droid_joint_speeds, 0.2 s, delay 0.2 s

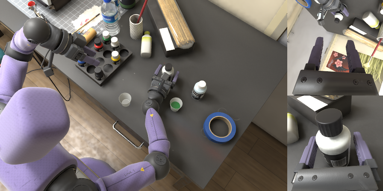R joints 77 27 -89 76 -27 -35 -74, 599 -51 44, 95 27 -13, 27 -96 0, 62. L joints 91 43 -31 117 -89 100 -132, 384 92 256, 45 -51 -73, 45 84 -31, 40. Torso joints 203. Camera 160 -294 920, 31 26 -91, 65 -76 0

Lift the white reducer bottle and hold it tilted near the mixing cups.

[0.00, 0.02, 0.00, 0.03, 0.01, -0.01, -0.01, 0.26, 0.20, -0.18, -0.63, -0.46, 0.09, 0.00, -0.17, 0.41, -0.002]
